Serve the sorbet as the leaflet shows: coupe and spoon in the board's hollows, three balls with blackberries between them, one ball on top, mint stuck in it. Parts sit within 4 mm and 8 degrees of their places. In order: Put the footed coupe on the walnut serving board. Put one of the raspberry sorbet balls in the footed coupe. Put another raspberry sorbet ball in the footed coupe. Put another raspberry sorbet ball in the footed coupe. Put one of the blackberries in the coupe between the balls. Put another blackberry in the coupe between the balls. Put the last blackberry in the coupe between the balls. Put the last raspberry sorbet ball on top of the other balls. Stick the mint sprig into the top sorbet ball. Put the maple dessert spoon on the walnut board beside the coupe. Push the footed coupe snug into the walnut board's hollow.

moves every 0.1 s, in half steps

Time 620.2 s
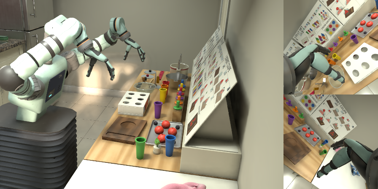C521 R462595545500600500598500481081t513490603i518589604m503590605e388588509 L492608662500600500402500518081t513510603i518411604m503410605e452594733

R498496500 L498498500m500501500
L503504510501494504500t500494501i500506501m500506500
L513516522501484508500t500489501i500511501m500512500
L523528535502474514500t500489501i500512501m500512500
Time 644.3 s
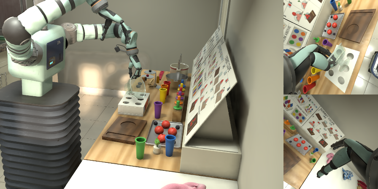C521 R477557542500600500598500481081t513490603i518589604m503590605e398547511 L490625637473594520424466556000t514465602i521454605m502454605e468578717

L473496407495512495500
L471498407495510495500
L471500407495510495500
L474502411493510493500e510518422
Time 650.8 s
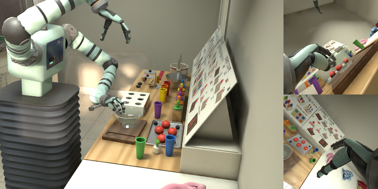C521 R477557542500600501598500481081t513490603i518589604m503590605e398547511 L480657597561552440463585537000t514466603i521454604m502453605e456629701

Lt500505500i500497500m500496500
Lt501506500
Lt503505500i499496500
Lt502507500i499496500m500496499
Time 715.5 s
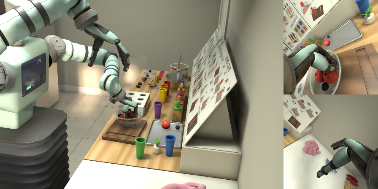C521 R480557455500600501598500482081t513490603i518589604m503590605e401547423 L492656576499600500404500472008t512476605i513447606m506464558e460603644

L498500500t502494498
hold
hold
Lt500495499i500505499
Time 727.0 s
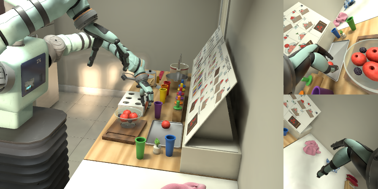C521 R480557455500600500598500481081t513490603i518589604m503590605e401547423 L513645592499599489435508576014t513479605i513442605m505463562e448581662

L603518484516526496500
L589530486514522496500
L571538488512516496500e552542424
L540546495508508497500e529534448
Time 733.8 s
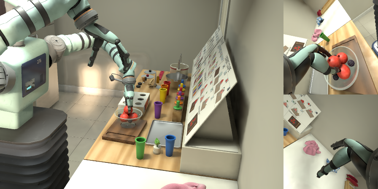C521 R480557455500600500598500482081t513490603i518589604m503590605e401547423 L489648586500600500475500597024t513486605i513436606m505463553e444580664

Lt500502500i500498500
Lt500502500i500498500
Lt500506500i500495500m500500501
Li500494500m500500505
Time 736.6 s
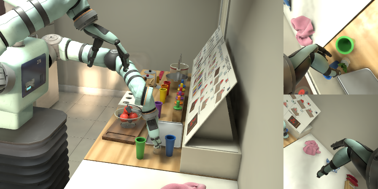C521 R480557454500600501598500481081t513490603i518589604m503590605e401547423 L521653524527578557477448582034t512493605i513429606m505464562e473588582

L498506502
hold
L498498502
Lt500498500i500502500
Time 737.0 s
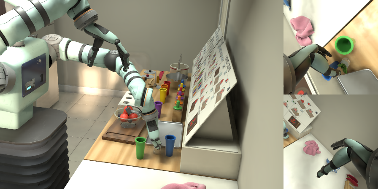C521 R480557454500600501598500482081t513490603i518589604m503590605e401547423 L521654524528578556477449583034t512493605i513429606m505464562e472589582

L499500504500500498500t500493500i500508500
L499502508t500489500i500511500
L499504510498500498500t500489500i500512500
L499504510t500490500i500512500
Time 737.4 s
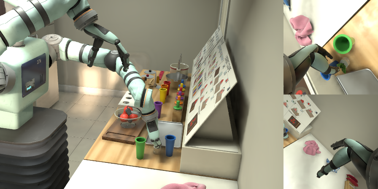C521 R480557454500600501598500482081t513490603i518589604m503590605e401547423 L521655526529578556476449583018t513483605i513440606m505464562e473589583

L499504508t500490500i500506500
L499502508500502498500t500496500i500505500
L499502508t500495500
L499504508t500497499i500506499m500500499
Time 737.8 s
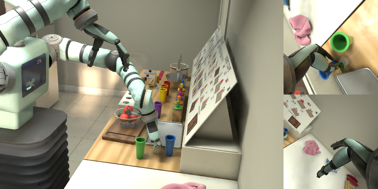C521 R480557454500600501598500482081t513490603i518589604m503590605e401547423 L521656527530578555477450583008t513476605i513447606m505464562e473590585

L501504508i500501500m500499500
L501504508
L499504508m500500501
L499504506
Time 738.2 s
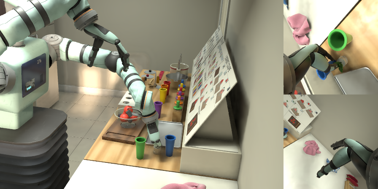C521 R480557454500600501598500482081t513490603i518589604m503590605e401547423 L522658528530578555477450583006t513474604i513447606m505463563e473591586

L501504506
L501502506
L499500506
L499498504
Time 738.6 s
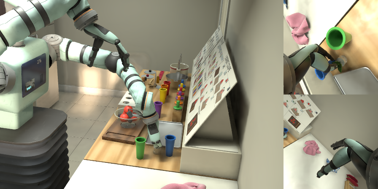C521 R480557454500600501598500482081t513490603i518589604m503590605e401547423 L522659529530578555477450583006t513474604i513447606m505463563e473592586

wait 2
Lt500499501i500504500
Lt500497501i501506500
Lt500496500i501507499
Lt500494500i501507500
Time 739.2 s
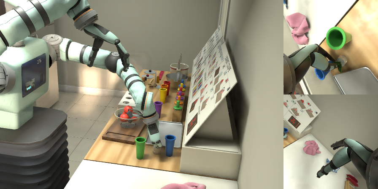C521 R480557454500600501598500482081t513490603i518589604m503590605e401547423 L522659529530578555477450583001t513472605i514452606m505463563e473592586

Lt500494500i501506500
Lt500495500i500504500
Lt500495499
Lt500497499i500503499m500500499
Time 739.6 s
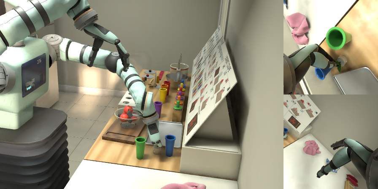C521 R480557454500600501598500482081t513490603i518589604m503590605e401547423 L522659529530578555477450583000t513467605i514456606m505463563e473592586

Lm500500498
Li501504499m500500497
hold
hold
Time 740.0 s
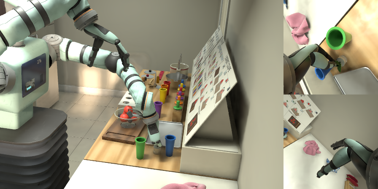C521 R480557454500600501598500482081t513490603i518589604m503590605e401547423 L522659529530578555477450583000t513467605i514457606m505463560e473592586

hold
hold
L497496505
hold
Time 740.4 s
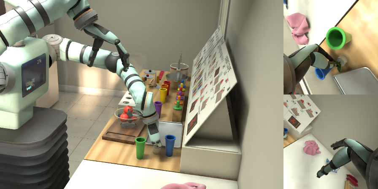C521 R480557454500600501598500482081t513490603i518589604m503590605e401547423 L522659529530578555477450583000t512468605i514457606m505463560e473592586

hold
hold
L498476502e499482496
L497454505500498500500
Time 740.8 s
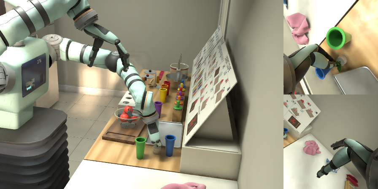C521 R480557454500600501598500482081t513490603i518589604m503590605e400547423 L522657529530578555477450583000t513468605i514457606m505463560e473590586

L493448511500490500500
L490454517500478500500
L488460528500464500500
L485466536498454500500
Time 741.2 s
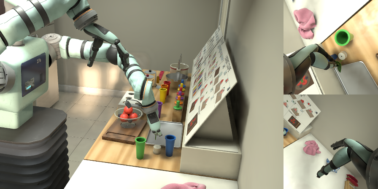C521 R480557454500600501598500482081t513490603i518589604m503590605e400547423 L520648532521578559463450578000t512468605i514457605m505463560e474582589

L481472541498448500500
L480474545500442500500
L480476547500440500500
L478478547500440502500
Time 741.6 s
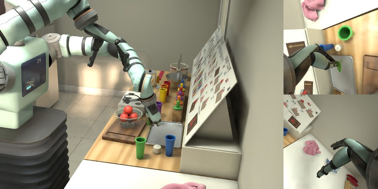C521 R480557454500600501598500482081t513490603i518589604m503590605e400547423 L516642542495579562434451557000t512468605i514457605m505463560e475576594

L478480547500440502500
L478482549502440500500
L478480549502440500500
L478480549500440500500e496464515
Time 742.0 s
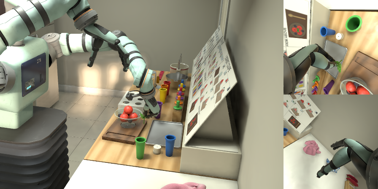C521 R480557454500600501598500482081t513490603i518589604m503590605e400547423 L510639552469578554416451522000t512468605i514457605m505463560e474569598

L478482549500440500500
L478482549500440500500
L479482551500440500500
L477482552502440502500
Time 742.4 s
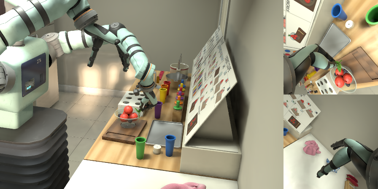C521 R480557454500600501598500482081t513490603i518589604m503590605e400547423 L505635562449579534414452483000t512468605i514457605m505463560e473561604

L477480552502440502500t502497498i500502499m500500499
L477480552500440500500
L475482552500440500500
L475482552502440502500
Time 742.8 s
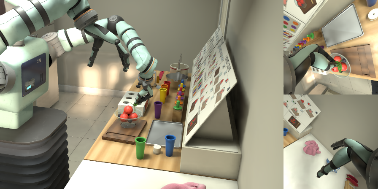C521 R480557454500600501598500482081t513490603i518589604m503590605e400547423 L500632572439579508430452446000t513469604i514459605m505463559e470554612

L475482552502440502500
L475484552500440500500
L472486550500442500500
L474486548502444502500
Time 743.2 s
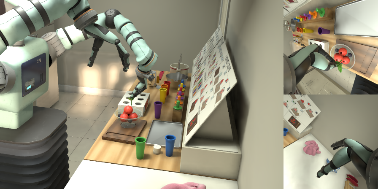C521 R480557454500600501598500482081t513490603i518589604m503590605e400547423 L494629582442579481461452421000t513469604i514459605m505463559e466548622

L478490543502450502500
L481496535500460502500
L487508522500474502500
L492518513500486500500
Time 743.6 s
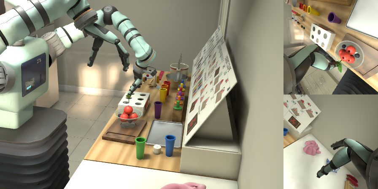C521 R480557455500600501598500482081t513490603i518589604m503590605e400547423 L491629589450579465487453413000t513469604i514459605m505463559e462546629

L497514506500494500500
L498504502
hold
hold
